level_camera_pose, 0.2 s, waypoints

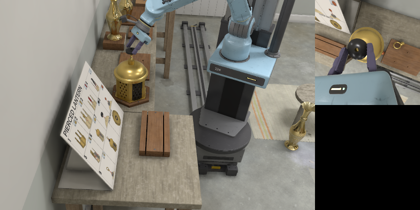R -79 733 1294, -54 79 -30, -49 -1 87, 48. Base. Camera 986, 4 63 77, 100 -6 0
R480683574446579470451499587048 B500500500

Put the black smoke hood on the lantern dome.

R480685574446579470451499587039
